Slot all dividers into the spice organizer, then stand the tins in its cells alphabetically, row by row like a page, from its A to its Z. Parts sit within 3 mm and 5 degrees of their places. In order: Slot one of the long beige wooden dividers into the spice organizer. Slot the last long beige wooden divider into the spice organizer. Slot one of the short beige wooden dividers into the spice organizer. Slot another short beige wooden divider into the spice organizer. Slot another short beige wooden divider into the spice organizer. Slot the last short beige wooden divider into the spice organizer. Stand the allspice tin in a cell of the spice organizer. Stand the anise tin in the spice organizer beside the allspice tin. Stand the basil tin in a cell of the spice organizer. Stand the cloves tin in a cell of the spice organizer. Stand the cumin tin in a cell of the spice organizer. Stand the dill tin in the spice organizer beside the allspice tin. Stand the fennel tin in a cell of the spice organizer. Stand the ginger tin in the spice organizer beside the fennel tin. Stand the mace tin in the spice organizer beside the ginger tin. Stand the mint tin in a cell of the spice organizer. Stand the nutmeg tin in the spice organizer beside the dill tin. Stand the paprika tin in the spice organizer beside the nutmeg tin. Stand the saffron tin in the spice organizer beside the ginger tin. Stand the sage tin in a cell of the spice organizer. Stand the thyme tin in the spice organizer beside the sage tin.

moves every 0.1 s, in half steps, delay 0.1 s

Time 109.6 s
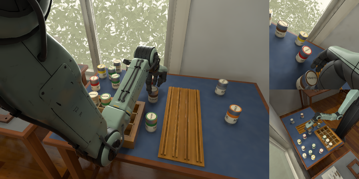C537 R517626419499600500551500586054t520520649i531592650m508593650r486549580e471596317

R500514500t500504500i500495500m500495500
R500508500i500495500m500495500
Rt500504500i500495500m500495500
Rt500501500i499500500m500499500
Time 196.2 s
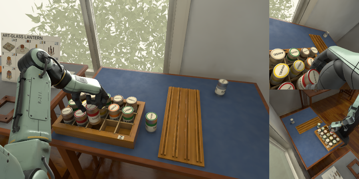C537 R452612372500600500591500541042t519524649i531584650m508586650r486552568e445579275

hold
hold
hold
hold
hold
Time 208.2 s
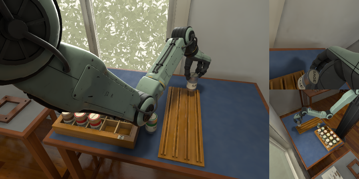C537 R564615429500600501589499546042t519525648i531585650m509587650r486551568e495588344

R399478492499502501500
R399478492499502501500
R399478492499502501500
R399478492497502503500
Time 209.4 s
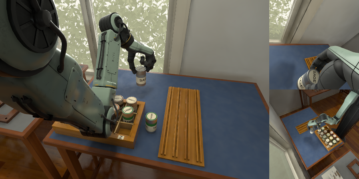C537 R501602423500600501591499541042t519525648i531585650m509587650r486551567e466598339

R463496498
R482500499
R494500500
hold
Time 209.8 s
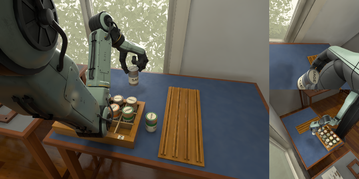C537 R492601422500600500591500541042t519525648i531585650m509587650r486551567e462598339

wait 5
R499500499
hold
hold
hold
B498500500
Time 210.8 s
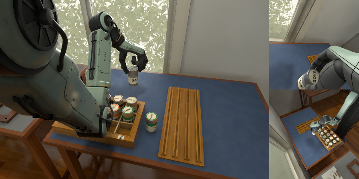C537 R492601422500600500591500541042t519525648i531585650m509587650r486551567e462598339

B491500500
B481500500
B470500500
B460500500
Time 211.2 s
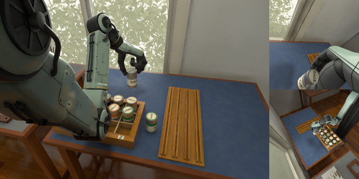C537 R490601417499600500591501541042t519525648i531585650m509587650r486551567e460598336

B452500500
B447500500
B445500500
B444500500
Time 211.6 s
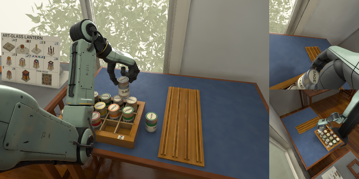C537 R482601400500600500591500541042t519525648i531585650m509587650r486551567e452598317

B446500500
B450500500
B457500500
B465500500
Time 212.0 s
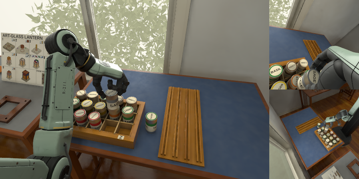C537 R470600376500600500591500541042t519525648i531585650m509587650r486551567e442598296

B475500500
B486500500
hold
hold
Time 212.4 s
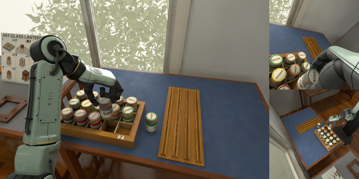C537 R466600367500600500591500541042t519525648i531585650m509587650r486551567e437598285

hold
hold
hold
hold
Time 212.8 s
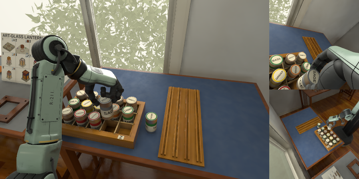C537 R467601368500600500591500541042t519525648i531585650m509587650r486551567e437598285

hold
hold
R501514501
R503530503
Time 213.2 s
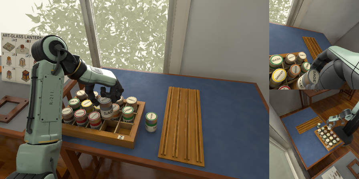C537 R467601368500600500591500541042t519525648i531585650m509587650r486551567e437598285

R501556501
R501570501
R500550500
hold
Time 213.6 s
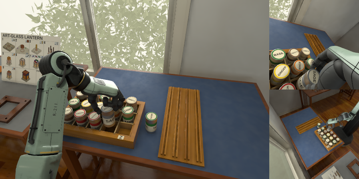C537 R467614368500600499591501541042t519525648i531585650m509587650r486551567e437601280

hold
R500498500501500499500
hold
hold
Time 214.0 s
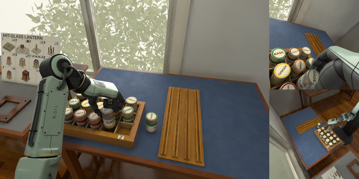C537 R467614368500600500591500541042t519525648i531585650m509587650r486551567e437601278

R499512499
R497526497
R499538499
R500544497
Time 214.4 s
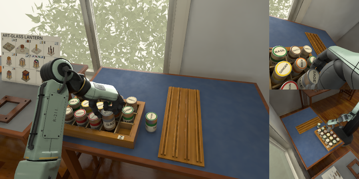C537 R467617368500600500591500541042t519525648i531585650m509587650r486551567e437602277

R501540499
R500530500t500507499i500495499m499497499
R500518500t500502500i500498500m500499500
R500508500t500499500i500501500m500501500
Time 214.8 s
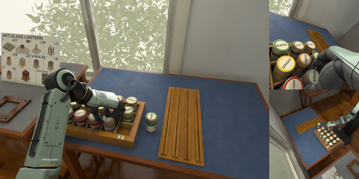C537 R467626368500600500591500541042t519524648i531585650m508587650r486551567e436603273

R500502500
Ri500501500m500501500
Rt501499500i500501500m500501500
Rt501497500i500503500m500503500
Rt500496500i500503500m500503500
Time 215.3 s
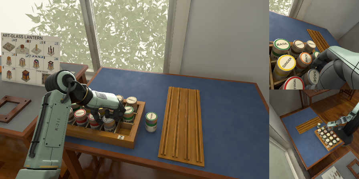C537 R467627368500600500591500541046t519523649i531586650m508588650r486551567e436603272

Rt500498500i500504500r500499502
R500498500t500501500i500503500r500499506
R500488500r500498509
R500478500t500501500r500498508
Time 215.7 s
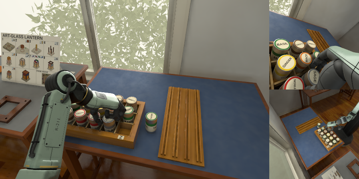C537 R467627368500600500591500541052t519520649i531591651m508591650r486550570e436603273

R504466501r500499506
R513460501t500499500i500501499m500501500
R533466503t500497500i500503499m500504500r500500502
R555474506
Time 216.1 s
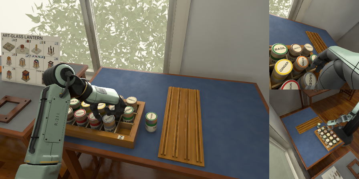C537 R468620368500600501591499541051t519521649i531592650m508591650r486549579e437602275

R578486508
R594492509
R601498510t500499500
R599502512500502500500
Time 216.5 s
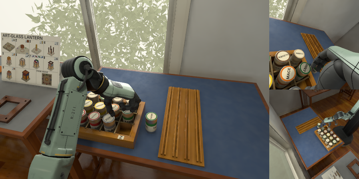C537 R484616370500600500591500541057t519518649i531594650m508595650r486549579e443600280

R592504511
R585506509
R568510507
R548512505
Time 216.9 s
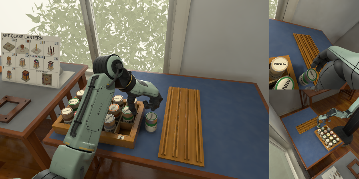C537 R505617372499600500591501540058t519518649i531594650m508595650r486549579e452597284

R526518502
R507520501
R497514500
R497506500
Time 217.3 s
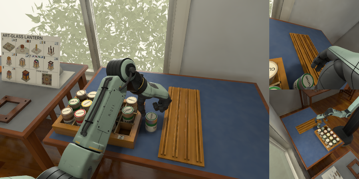C537 R512620373499600500591501540058t519518649i531594650m508595650r486549579e454596284

hold
hold
R500512500
R499524499t500502500i500499500m500498500
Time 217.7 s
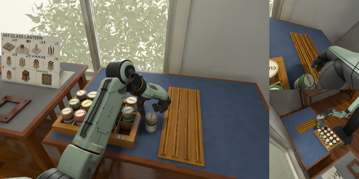C537 R511621373500600500592500540058t519518649i531594650m508595650r486549579e454597284

R499530499t500505500i500495500m500495500
R500530500m500495500
R500524500t500504500i500496500m500495500
R500516500t500504500i500496500m500495500
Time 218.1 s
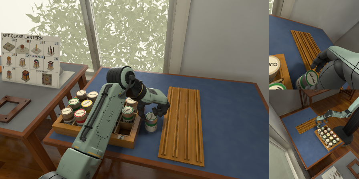C537 R511627373500600500591500540050t519521649i531591650m508591650r486549579e453598282

R500508500i500496500m500495500
Rt500499500i500496500m500495500
Ri500496500m500501500
Ri500496501m500501500
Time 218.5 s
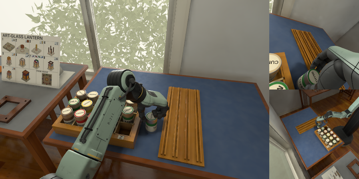C537 R511629373500600500591500540044t519523649i531586650m508586650r486549579e453598281

Ri500499500
Rt500505499m500496499
R500498500t501509499i499498499m500494499r500500497
R500488500t501511498i499496499m500494498r500500496
R499474499t501510499
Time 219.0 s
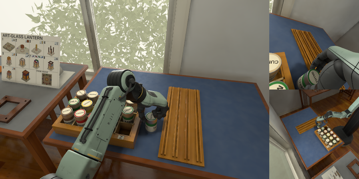C537 R511629373500600500592500540043t519523648i531585650m508586650r486549579e453598281

R496456496t500510499i499495499m500494499r500500497
R493438490r500500497
R478426479r500500497
R460424467r500501497
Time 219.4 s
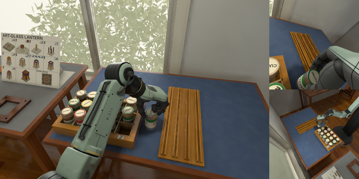C537 R511622372500600500591500540042t520524649i531584650m508586650r486549575e453597283

R443432462r500501497
R431444465
R424460478r500501497
R426476490
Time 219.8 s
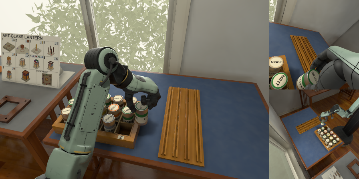C537 R499606364500600501592499540042t519524649i531584650m508585650r486550570e449599281

R439498500
R452518507r500501499
R466538506
R480550503
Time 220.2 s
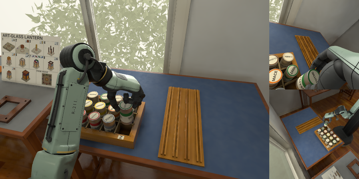C537 R485604364500600500592499540042t519524649i531584650m508585650r486551568e444600281

R492544503
R497530500
R500514500
hold
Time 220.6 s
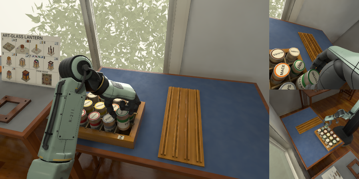C537 R482613364500600500592500540042t519524649i531584650m508585650r486551568e442602276

hold
R501512501496500499500
R503526503493500499500
R500540503
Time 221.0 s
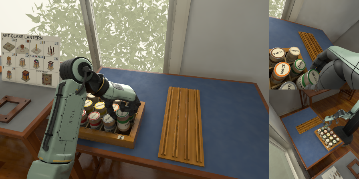C537 R483615364500600499592500540042t519524649i531584650m508585650r486551568e442602276

R499546501
R499540499
R501528499t500508499i500497500m500495499
R500518500t500503500i500499500m500498500
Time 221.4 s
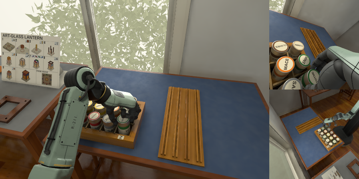C537 R483623365500600497592501540042t519524649i531584650m508585650r486551568e441603274

R500508500t500499500i500501500m500501500
R500502500
Rt500499500i500501500m500501500
R500502500i500501500m500501500
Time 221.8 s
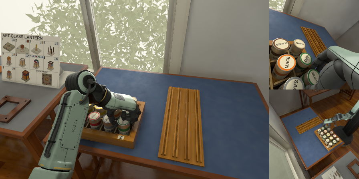C537 R483626365500600497591501540044t519522649i531585650m508586651r486551568e441603273

Rt500497500i500503500m500503500
Rt500496500i500504500m500504500
Rt500497500i500504500r500499501
R500498500t500501500m500502500r500498506
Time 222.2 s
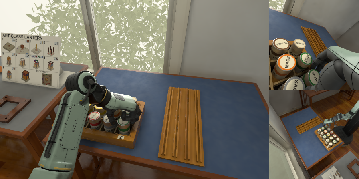C537 R483627365500600497591501540052t519519649i531589650m508590651r486551568e441603273

R500488500m500501499r500497508
R500474500t500501500i500502500m500502499r500498508
R500456500t500497500i500505500m500505500r500500506
R500438500t500493500i500509500m500508500r500500504
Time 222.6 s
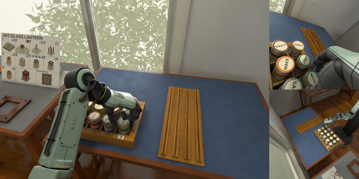C537 R483623364500600497592501540053t519520649i531591650m509592650r486548577e441603273

R500418500t500490500i500511500m500510500
R500410500
R501418501
R501434501
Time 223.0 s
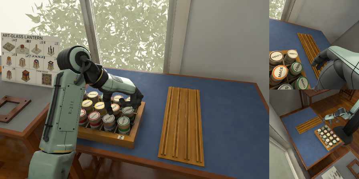C537 R483605365501600498591501540073t519510649i531603650m509602650r486548579e443600281

R500454500
R499472499
R500488500
hold
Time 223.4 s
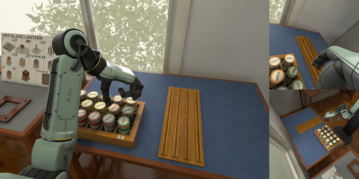C537 R483596364500600497591501540074t519510649i531603650m509603650r486548579e444596287

R500500500
hold
hold
hold
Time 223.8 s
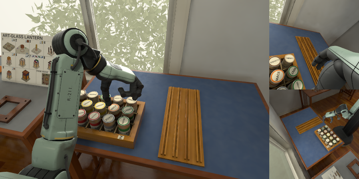C537 R483596364500600497591501540074t519510649i531603650m509603650r486548579e444596288

hold
hold
hold
